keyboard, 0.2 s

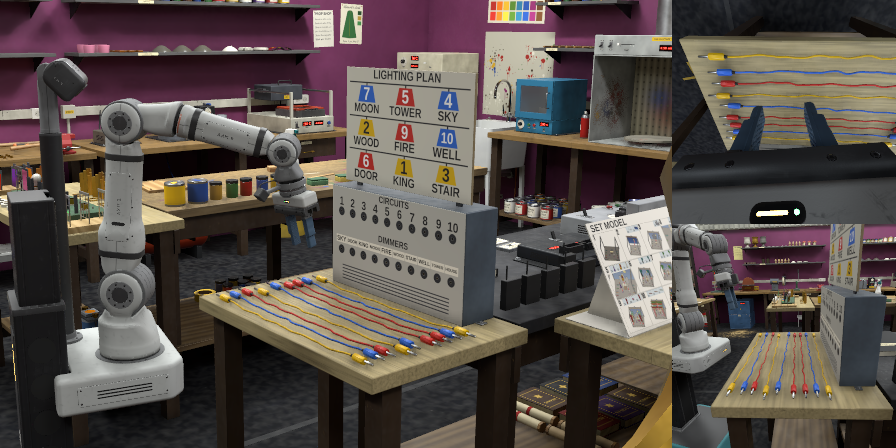R -76 482 1980, 19 98 9, -68 7 73, 45. Base. Camera 1587, 0 22 98, 100 0 0

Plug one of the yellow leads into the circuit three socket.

> d2 f12 w46 i2 q6 l3 x9
